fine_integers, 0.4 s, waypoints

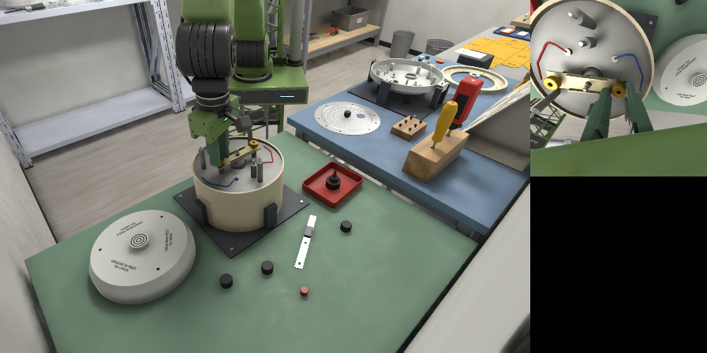R 793 -83 152, 0 0 -100, 87 -49 0, 26. Base. Camera 1347 -14 585, -75 4 -66, 5 100 0
79294,-8303,15153,-27122,-15853,-44,2554,0,0,0

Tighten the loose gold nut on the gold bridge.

79305,-8277,15146,-26489,-16893,-35,0,7,-10,-1
